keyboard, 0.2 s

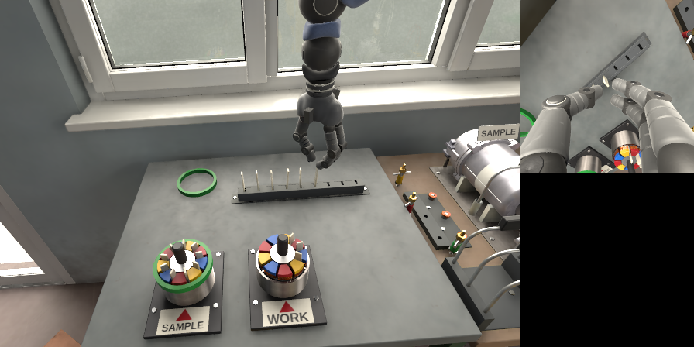R 128 463 626, 5 100 0, 75 -4 -66, 13, tips 0 -19 177, 15 17 178, -15 17 178. Base. Camera 593, -2 63 77, 100 4 0

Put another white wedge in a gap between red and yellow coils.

> a1 f11 s2 x1 thumb 0 2 1 index 0 -2 0 middle 0 -2 0
